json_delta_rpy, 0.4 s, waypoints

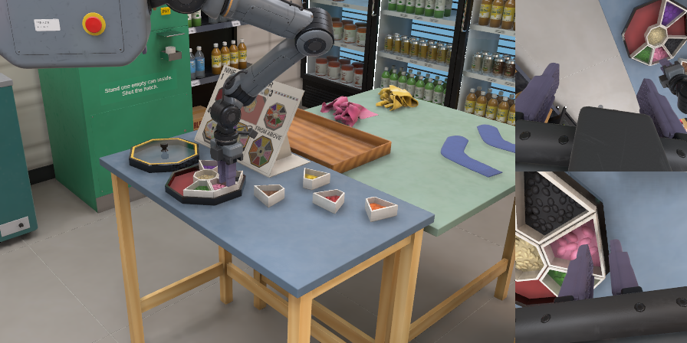R 208 -336 918, 1 0 -100, -81 -59 -1, 22. L 315 -63 1288, 0 0 -100, 0 -100 0, 94. Base. Camera -1350 -278 1674, 90 -9 -42, -10 -100 0

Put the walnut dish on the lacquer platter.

{"right": {"position": {"x": -9.4, "y": -38.7, "z": 17.9}, "rotation": {"roll": 0.0, "pitch": 0.0, "yaw": 29.7}}, "left": {"position": {"x": -0.2, "y": -0.1, "z": 0.0}}, "base": {"forward": -0.1, "left": -0.2, "turn_left": 0.0}}
